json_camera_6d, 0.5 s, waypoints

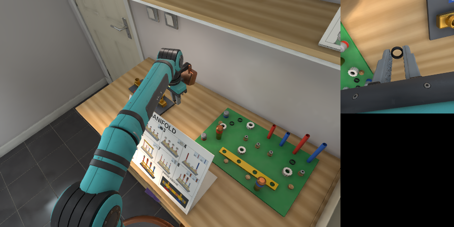R 28 -61 922, 13 62 78, -64 -55 54, 20. Base. Camera 833, -13 -61 -78
{"arm": {"position": [0.028, -0.061, 0.922], "rotation": [-0.759, 0.565, -0.324, -0.638, -0.547, 0.541], "gripper": 0.020}, "base": [0.000, 0.000, 0.000]}

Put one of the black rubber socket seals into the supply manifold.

{"arm": {"position": [-0.050, -0.109, 1.001], "rotation": [-0.759, 0.564, -0.325, -0.639, -0.552, 0.535], "gripper": 0.010}, "base": [0.000, 0.000, 0.000]}
